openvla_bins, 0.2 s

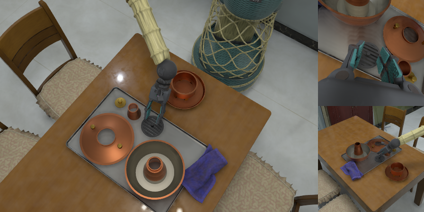R -25 46 1400, -25 85 46, -92 -36 16, 46. Camera 2181, 0 -41 -91

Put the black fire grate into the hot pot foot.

128 131 130 128 128 128 105
